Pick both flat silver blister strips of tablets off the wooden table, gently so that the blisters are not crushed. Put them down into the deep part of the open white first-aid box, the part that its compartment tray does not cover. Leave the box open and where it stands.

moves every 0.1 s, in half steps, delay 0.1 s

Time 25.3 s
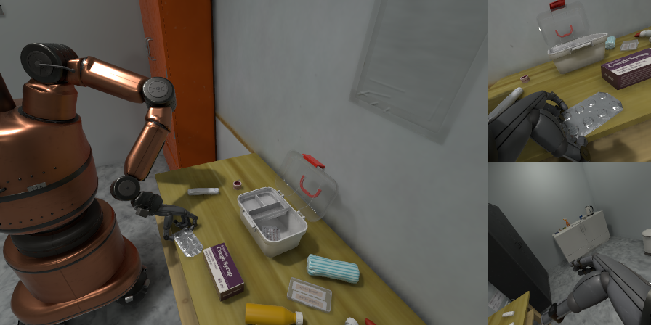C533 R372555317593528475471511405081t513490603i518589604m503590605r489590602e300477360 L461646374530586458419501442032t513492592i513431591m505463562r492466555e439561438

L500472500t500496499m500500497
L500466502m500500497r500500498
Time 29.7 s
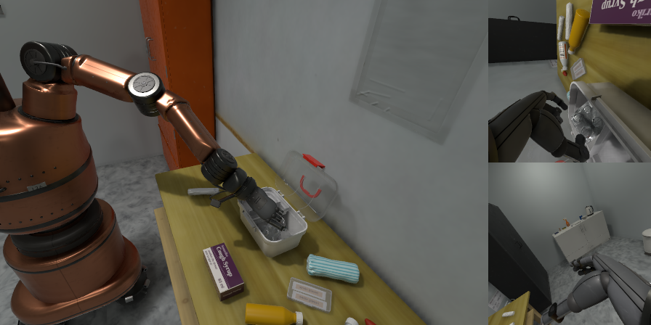C533 R372555317593528475471511405081t513490603i518589604m503590605r489590602e300476360 L527622368554576535445500584035t513493594i513427594m505463555r492465549e437555420

Lt499502502m500500505r500501504
Lt499501500m500500505r500501505
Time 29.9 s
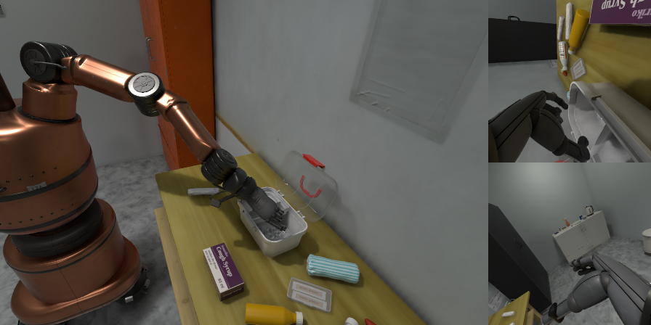C533 R372555317593528475471511405081t513490603i518589604m503590605r489590602e300476360 L527622368554576535445500584038t513495596i513425597m505463557r492466551e437555420

Lm500500505
hold
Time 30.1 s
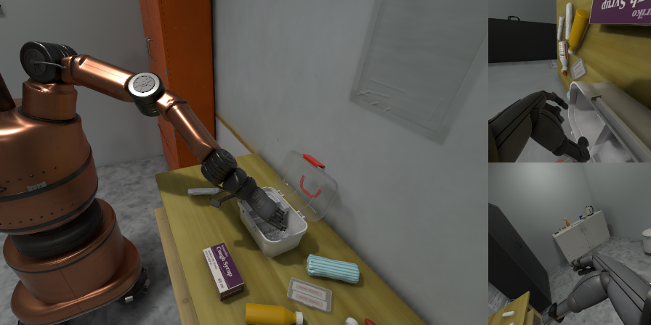C533 R372555317593528475471511405081t513490603i518589604m503590605r489590602e300476360 L527622368554576535445500584038t513495596i513425597m505463560r492466554e437555420

Lr500500501
L500496502r500500501
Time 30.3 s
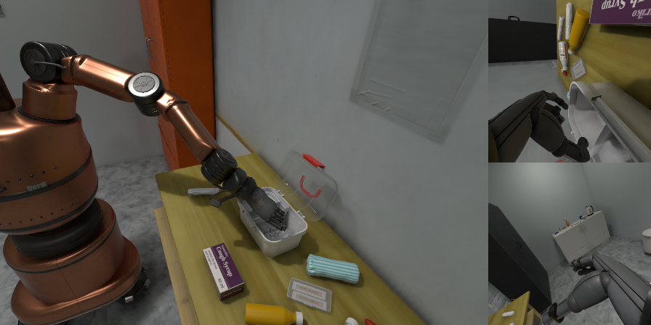C533 R372555317593528475471511405081t513490603i518589604m503590605r489590602e300476360 L527622368554576535445500584038t512495596i513425597m505463562r492466555e437555420

L500482502
L498466502e509482523
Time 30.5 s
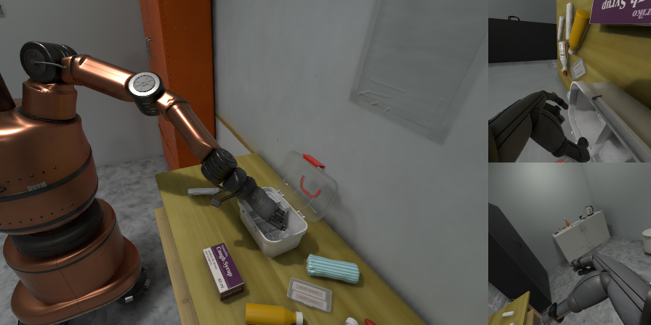C533 R372555317593528475471511405081t513490603i518589604m503590605r489590602e300476360 L527621368554576535445500584038t512495596i513425597m505463562r492466555e438554421

L494450508
L487444515t500502503i500497505
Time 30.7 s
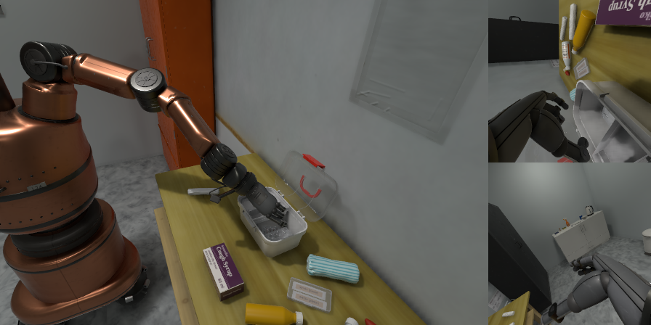C533 R372555317593528475471511405081t513490603i518589604m503590605r489590602e300476360 L527616369554576535445500584038t512495596i513425597m505463562r492466555e439550425

L474442533t501507507i500490508
L457446552t502511508i500493508
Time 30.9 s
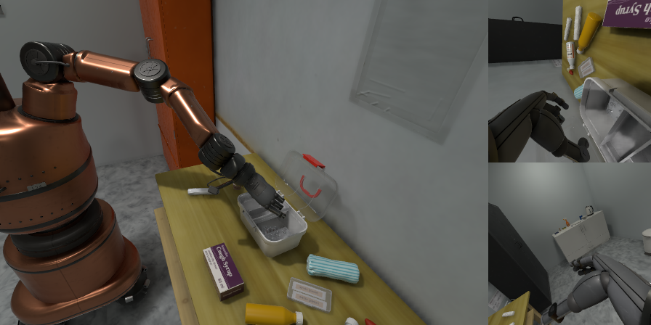C533 R372555317593528475471511405081t513490603i518589604m503590605r489590602e300476360 L525611370555576535445500584041t512497598i512423600m505463562r492466555e440547428

L444450569
L440454575t500504502i500499501
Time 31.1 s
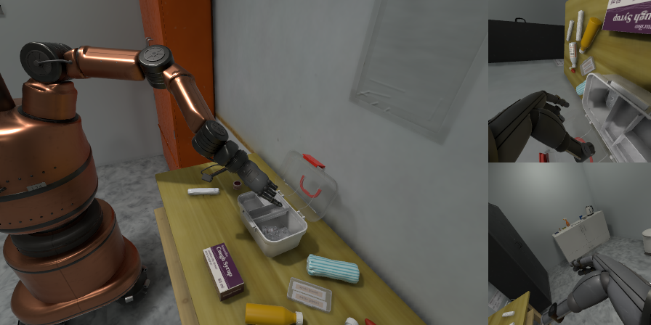C533 R372555317593528475471511405081t513490603i518589604m503590605r489590602e300476360 L519604379555576535445501584054t514506604i512416605m505463562r492466555e442536443

L444460569t499501500
L453470556502500500500
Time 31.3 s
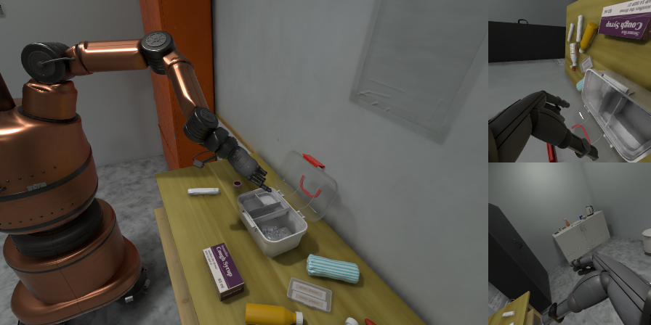C533 R372555318593528475471511405081t513490603i518589604m503590605r489590602e300476360 L514600385555576535445501584055t514507604i512416605m505463562r492466555e442532448

L472484533t499500500
hold
